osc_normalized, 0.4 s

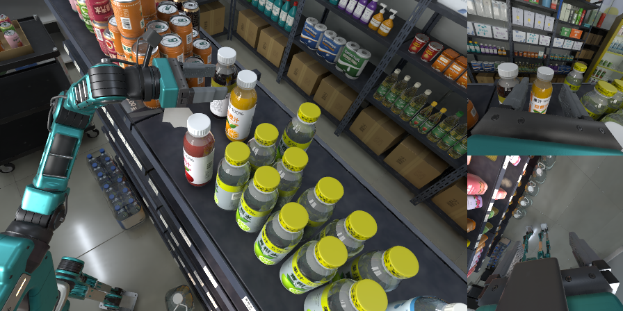R 483 -226 1235, 0 0 -100, 0 -100 0, 94. L 471 463 1589, 86 48 -18, 49 -87 0, 64. Camera 538 9 1980, 0 57 -82, 98 15 11

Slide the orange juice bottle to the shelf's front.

[0.000, 0.000, 0.000, 0.000, 0.000, 0.000, -1.00, 0.266, 0.154, -0.042, 0.000, 0.000, 0.000, -0.36]
